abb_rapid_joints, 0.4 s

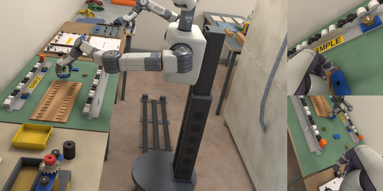R joints 102 107 -80 117 114 -78 -27, 355 -441 224, 0 0 -100, 77 64 0, 25, tips 15 19 124, 15 75 125, 6 43 74, -10 40 66, -21 39 59. L joints 79 -5 -86 51 42 -77 78, 702 -60 31, 0 0 -100, -95 -30 0, 30, tips 15 -15 125, 15 -76 125, 6 -43 69, -10 -40 61, -21 -40 55. Torso joints 673. Base. Camera 301 1512 813, -5 -88 -48, -99 -1 12
T_ROB_R: MoveAbsJ [102.4,107.4,-79.7,117.3,114.4,-78.4,-27.5], vmax, fine, tool0;
T_ROB_R: g_MoveTo 24.7;
T_ROB_R: Set_thumb [14.6,19.4,124.0];
T_ROB_R: Set_index [15.3,74.8,125.3];
T_ROB_R: Set_middle [6.3,43.3,73.9];
T_ROB_R: Set_ring [-9.8,40.5,66.0];
T_ROB_R: Set_little [-21.2,38.7,59.2];
T_ROB_L: MoveAbsJ [78.5,-4.8,-86.0,50.7,41.6,-76.9,78.3], vmax, fine, tool0;
T_ROB_L: g_MoveTo 30.3;
T_ROB_L: Set_thumb [15.0,-14.5,124.5];
T_ROB_L: Set_index [15.4,-76.1,125.5];
T_ROB_L: Set_middle [6.4,-43.5,68.7];
T_ROB_L: Set_ring [-9.6,-40.4,60.8];
T_ROB_L: Set_little [-20.6,-39.9,54.9];
Set_torso [672.8];
Set_base [0.0,0.0,0.0];

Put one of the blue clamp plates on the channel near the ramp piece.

T_ROB_R: MoveAbsJ [102.4,107.3,-79.5,117.3,114.4,-78.5,-27.3], vmax, fine, tool0;
T_ROB_R: Set_thumb [14.3,20.0,124.8];
T_ROB_R: Set_middle [6.3,43.7,73.7];
T_ROB_R: Set_ring [-9.9,40.5,66.2];
T_ROB_R: Set_little [-20.8,38.8,59.2];
T_ROB_L: MoveAbsJ [78.1,19.2,-86.5,85.4,46.6,-69.2,62.7], vmax, fine, tool0;
T_ROB_L: g_MoveTo 15.3;
T_ROB_L: Set_thumb [16.0,-30.1,122.5];
T_ROB_L: Set_index [17.0,-60.3,122.6];
T_ROB_L: Set_middle [6.4,-43.5,64.4];
T_ROB_L: Set_ring [-9.6,-40.9,57.4];
T_ROB_L: Set_little [-20.6,-39.8,53.1];
